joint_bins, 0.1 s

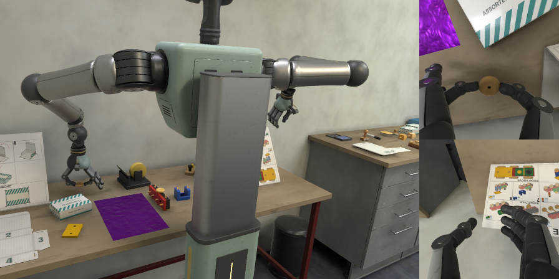R joints 83 120 -79 129 -72 -9 6, 322 -588 331, 36 -19 -91, 0 98 -21, 44, tips 0 -32 145, 23 30 146, 0 30 146, -23 29 146. L joints 72 47 -104 82 -61 -9 17, 523 325 47, 1 0 -100, 31 95 0, 31, tips 0 26 128, 23 -88 141, 0 -23 130, -23 -89 140. Torso joints 867. Base. Camera -857 526 669, 82 -50 -28, -50 -86 7

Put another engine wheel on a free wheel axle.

128 128 128 128 128 128 128 88 128 128 128 128 128 128 128 128 128 128 128 128 135 130 127 140 122 127 113 34 128 128 128 128 130 129 128 128 128 128 128 128 128 128 128 128
